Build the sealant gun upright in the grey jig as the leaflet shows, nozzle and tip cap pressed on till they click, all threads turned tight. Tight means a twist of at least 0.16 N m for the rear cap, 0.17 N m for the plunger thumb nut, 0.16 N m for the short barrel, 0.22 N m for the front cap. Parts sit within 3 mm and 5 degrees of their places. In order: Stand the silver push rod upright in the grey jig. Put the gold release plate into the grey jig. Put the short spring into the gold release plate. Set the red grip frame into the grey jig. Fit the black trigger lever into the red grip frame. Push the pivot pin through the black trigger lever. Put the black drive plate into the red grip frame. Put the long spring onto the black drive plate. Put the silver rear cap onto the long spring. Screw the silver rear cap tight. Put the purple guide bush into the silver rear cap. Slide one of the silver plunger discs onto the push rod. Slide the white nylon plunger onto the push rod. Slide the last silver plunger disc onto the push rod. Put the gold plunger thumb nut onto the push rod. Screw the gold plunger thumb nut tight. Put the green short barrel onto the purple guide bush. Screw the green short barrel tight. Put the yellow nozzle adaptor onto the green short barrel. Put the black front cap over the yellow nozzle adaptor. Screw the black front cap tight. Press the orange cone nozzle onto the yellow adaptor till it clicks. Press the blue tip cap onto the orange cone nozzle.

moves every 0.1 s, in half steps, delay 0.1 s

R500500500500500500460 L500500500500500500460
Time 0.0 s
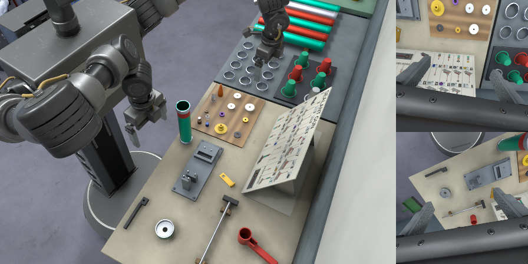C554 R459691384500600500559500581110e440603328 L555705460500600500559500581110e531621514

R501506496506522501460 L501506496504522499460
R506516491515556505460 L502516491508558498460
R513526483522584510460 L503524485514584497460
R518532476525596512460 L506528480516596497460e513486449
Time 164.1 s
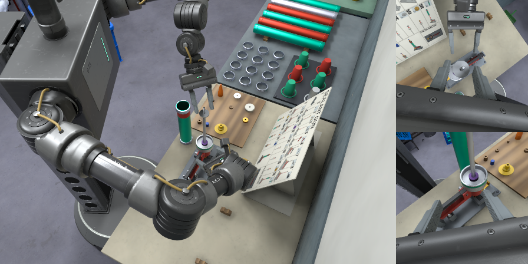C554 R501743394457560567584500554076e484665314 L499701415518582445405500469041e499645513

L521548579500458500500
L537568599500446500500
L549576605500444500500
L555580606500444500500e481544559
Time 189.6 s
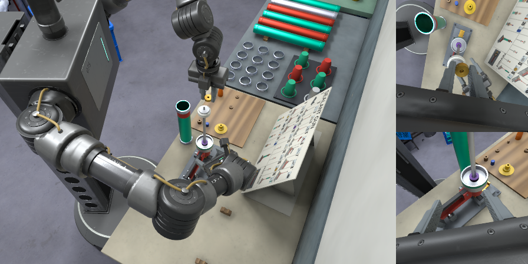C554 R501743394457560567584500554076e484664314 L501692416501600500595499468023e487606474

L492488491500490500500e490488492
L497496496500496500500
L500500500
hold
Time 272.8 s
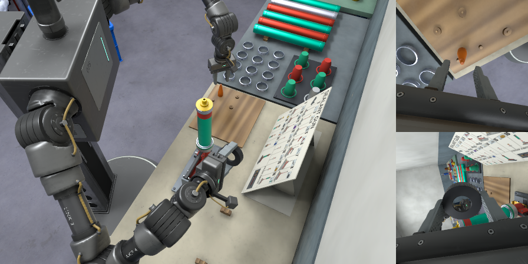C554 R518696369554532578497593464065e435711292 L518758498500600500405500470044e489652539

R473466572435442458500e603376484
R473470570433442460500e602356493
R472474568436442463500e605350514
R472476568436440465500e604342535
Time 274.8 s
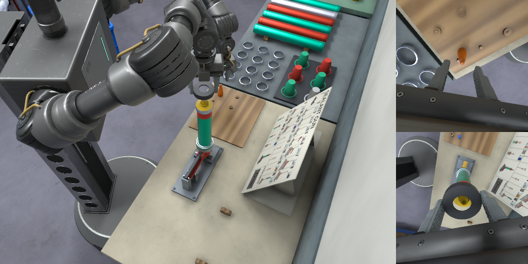C554 R499685417500600500600500504065e481601359 L518758498500600500405500470044e489652539

R500500500
hold
R500500502
R500500502
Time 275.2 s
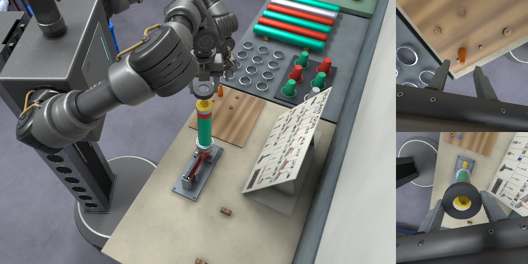C554 R499685418500600500600500504065e481601359 L518758498500600500405500470044e489652539

hold
hold
hold
R501504485
R501508475
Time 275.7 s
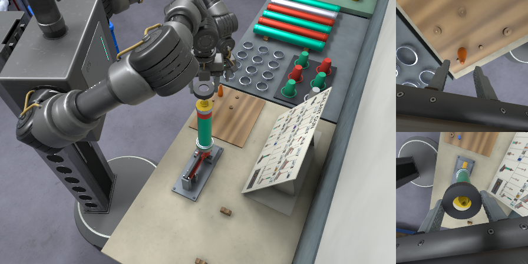C554 R499685418500600500600500504065e481601359 L518758498500600500405500470044e489652539

R501512473
R501516484
R501528494
R500540500
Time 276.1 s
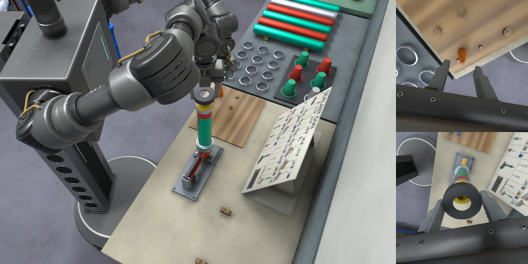C554 R499687413500600501600500504065e481603355 L518758498500600500405500470044e489652539

R500544500
R500540498
R500524498
hold
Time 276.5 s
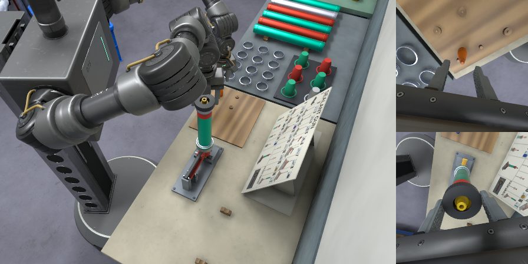C554 R499696413500600500600500504065e485608355 L518758499500600500405500470044e489652539

hold
hold
hold
hold
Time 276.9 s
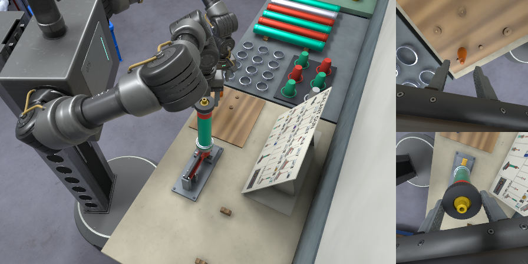C554 R499697413500600500600500504065e485609356 L518758499500600500405500470044e489652539

R500500500500546500500
R500500500500594500500e498500500
R500500500500620500500e496494503
R500500500500624500500
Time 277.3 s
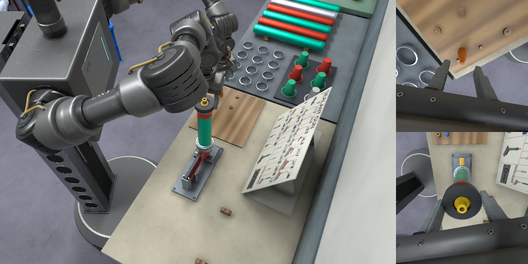C554 R499697413500600500589500454065e485609356 L518758498500600500405500470044e489653539

R500500500500622500500e502502500
R500500500500622500500e496494501
R500500500502622500500
R500500500502624500500e502506498
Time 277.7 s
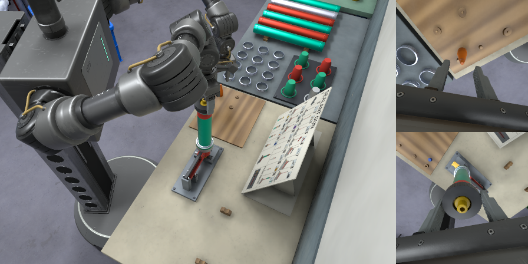C554 R499697413500600500534500406065e485608356 L518758498500600500405500470044e489652539

R500500500502624500500e498496500
R500500500502622500500
R500500500502622500500e503506495
R500500502504624499500e498498498
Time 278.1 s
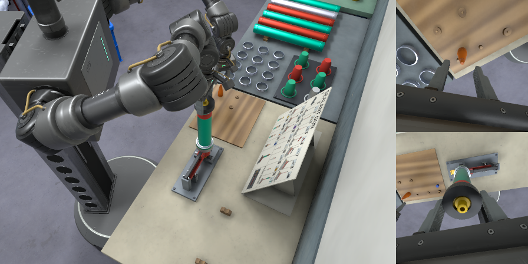C554 R499697413500600499451500413065e485609356 L518758498500600500405500470044e489652539

R500500500504624499500
R500500502504622499500e503506495
R502500502502622500500e498496498
R502500500502624500500
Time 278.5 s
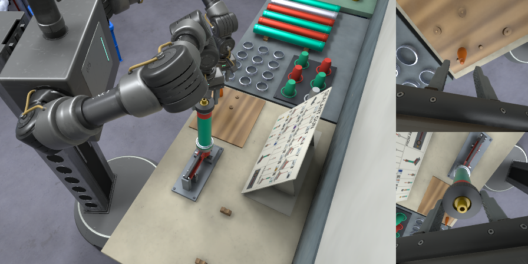C554 R499697413499600500402499480065e485609356 L518758498500600500405500470044e489652539

R500500500502624498500e504508497
R500500500500622498500e500500502
R500500500500622500500e497492505
R500500500500616500510
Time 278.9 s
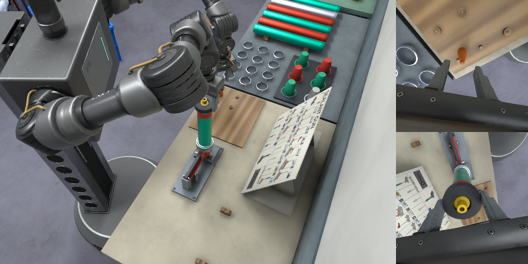C554 R499697413500600500421500562065e485609355 L518758498500600500405500470044e489652539

R500500500500576500507
R500500500500532500500
hold
hold
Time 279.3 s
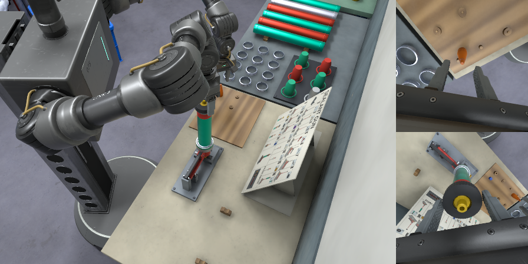C554 R499697413500600500456500590072e486610355 L518758498500600500405500470044e489652539

hold
R500500500500452500500
R500500500500402500500e489482506
R500500500500378500500
R498500500500376500500
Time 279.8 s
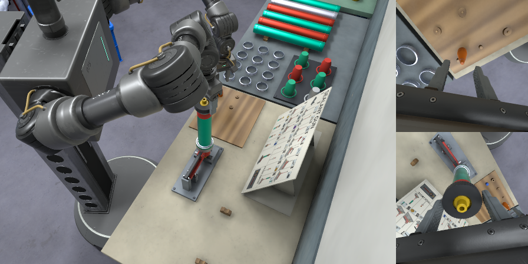C554 R499697413500600500430500571072e485608356 L518758498500600500405500470044e489652539

R498500500500374498500e489480508
R500500498500374498500
R500498500500374500500
R500498500500376500500e488480511
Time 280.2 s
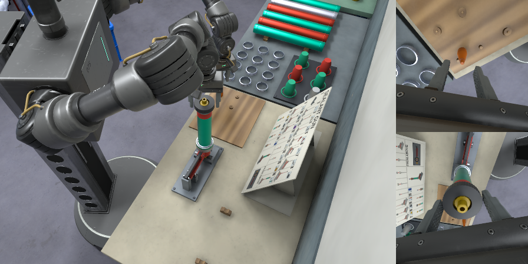C554 R499697413500600500400500492072e483604357 L518758498500600500405500470044e489652539

R500500500500374500500
R500500498500374500500
R500500500500376500500e486480511
R500500500500374500500
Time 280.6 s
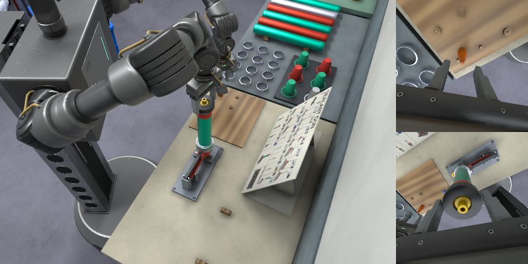C554 R499697413500600500442500419072e480601359 L518758499500600500405500470044e489652539

R498500500500374498500
R498498500500376500500
R500498500500376500500e484480513
R502500498500376500500
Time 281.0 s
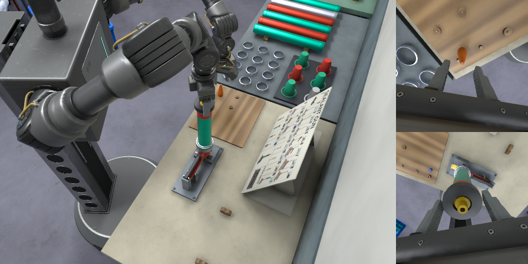C554 R499697413500600500525500403072e478597361 L518758499500600500405500470044e489652539

R500500500500374500500
R498500500500382500486e486484513
R500500500500422500500
hold
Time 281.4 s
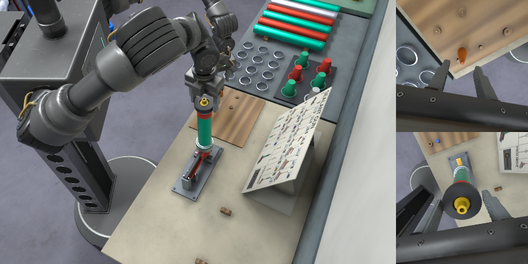C554 R499697413500600500590500456072e475594364 L518758498500600500405500470044e489652539

hold
R500500500500508500500
R500500500500548500500
R500500500500594500500
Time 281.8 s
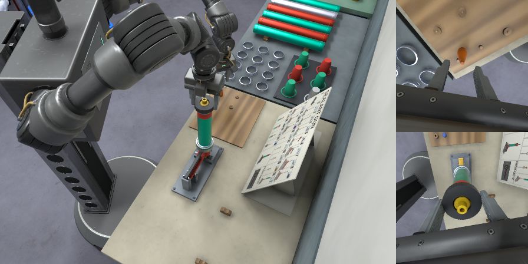C554 R499697413500600500594500467064e474593364 L518758498500600500405500470044e489652539

R500500498502618500500e511514486
R500500498502624500500
R498500500500624500500
R498500502500624500500
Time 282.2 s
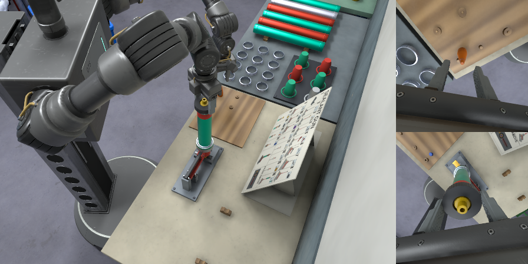C554 R499697413500600500548500412064e476596362 L518758498500600500405500470044e489652539

R500500500502624500500e514518487
R500500500502626500500
R500500500502626500500
R500500500502626500500e512518488
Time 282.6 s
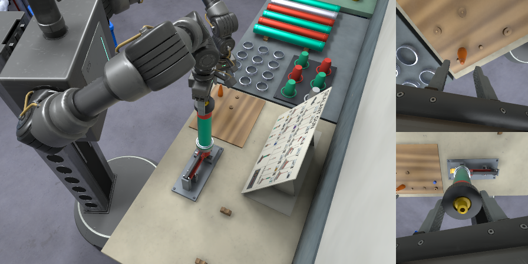C554 R499697413500600499464499407064e479600360 L518758498500600500405500470044e489652539

R500500500502624500500
R500500502502626500500
R500500502502626498500e510518490
R500500500502626498500
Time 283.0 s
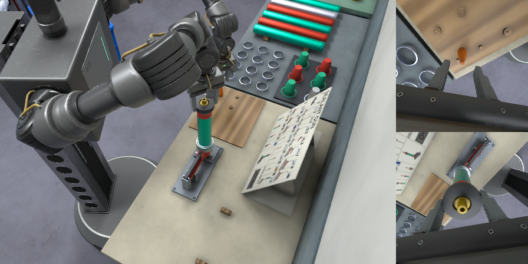C554 R499697413500600499405499468064e482604358 L518758498500600500405500470044e489652539

R500500500502624498500
R500500500502626498500e511518492
R502500500500624498500
R500500500500616500510
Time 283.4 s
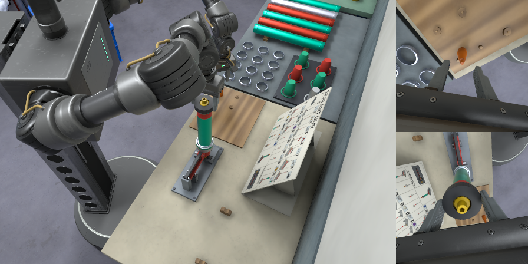C554 R499697413500600500421500561064e485608356 L518758498500600500405500470044e489652539

R500500500500576500508
R500500500500532498500
hold
hold
